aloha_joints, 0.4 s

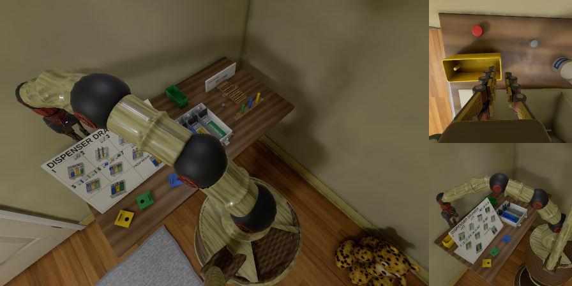R joints -23 42 17 59 0 63 18, 721 292 120, -1 -1 -100, 9 -100 1, 16. Torso joints 203. Base. Camera 30 153 856, 36 -33 -87, -66 -75 1
[-0.401, 0.727, 0.305, 1.027, -0.008, 1.092, 0.318, 0.12, 0.203, 0.000, 0.000, 0.000]

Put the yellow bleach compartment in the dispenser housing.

[-0.416, 0.739, 0.303, 1.015, -0.006, 1.088, 0.267, 0.12, 0.203, 0.000, 0.000, 0.000]
